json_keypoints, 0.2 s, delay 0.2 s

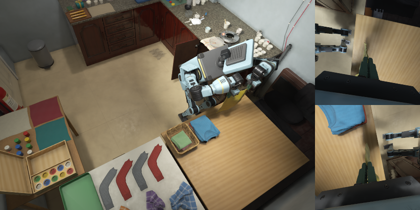R 429 -102 1043, -1 0 -100, -100 0 1, 4. L 435 107 1044, 0 1 -100, 100 0 0, 3. Base. Camera 1040 -1101 2361, -49 27 -83, 45 89 3
{"right": {"points": [429.5, -102.8, 1162.5, 440.5, -102.3, 1042.5, 416.6, -102.2, 1042.6]}, "left": {"points": [434.8, 105.8, 1164.2, 446.5, 106.7, 1044.2, 423.8, 106.7, 1044.1]}, "base": [0.0, 0.0, 0.000]}

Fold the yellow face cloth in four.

{"right": {"points": [423.0, -103.4, 1155.4, 432.0, -102.8, 1035.3, 412.0, -102.8, 1035.5]}, "left": {"points": [428.0, 108.3, 1158.0, 440.0, 108.8, 1038.0, 415.8, 108.9, 1038.0]}}
